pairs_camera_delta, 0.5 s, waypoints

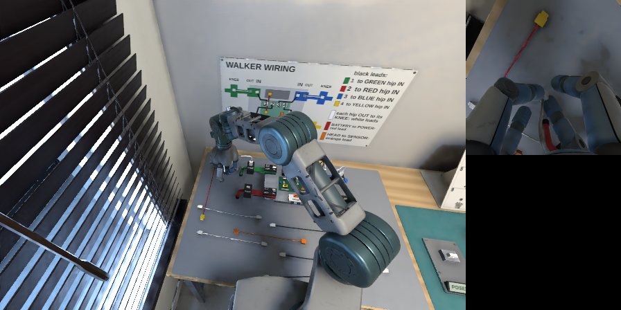R -33 68 911, 0 66 75, 96 21 -18, 3, tips 0 -11 156, 28 0 160, 0 10 157, -39 0 160. Base. Camera 805, 0 -66 -75

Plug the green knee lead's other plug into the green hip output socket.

position x=+18 y=-32 z=-44 rotation rx=-0.1 ry=-18.4 rz=-21.1 grip=-3 thumb thumb_x=+0 thumb_y=+19 thumb_z=-11 index index_x=+0 index_y=+0 index_z=+0 middle middle_x=+0 middle_y=-32 middle_z=-25 ring ring_x=-6 ring_y=+0 ring_z=+1
